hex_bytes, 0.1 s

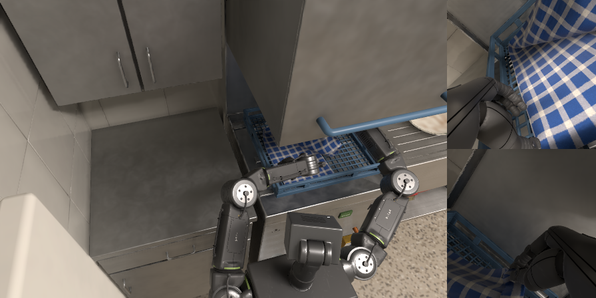R 389 928 990, -24 91 34, -32 -41 85, 0, tips 12 34 104, 18 43 106, 4 42 105, -11 38 102, -23 39 92. L 257 1060 764, 0 100 0, 43 0 -90, 39, tips 12 -14 105, 18 -65 105, 3 -65 105, -10 -66 102, -23 -68 92. Camera 1188, -1 76 65, 100 1 0

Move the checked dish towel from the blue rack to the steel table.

800800800800800800FFF80080080080080080080080080080080080080080080080A7FC8637FD8017F6807800800800800800800800800800800800800800800800
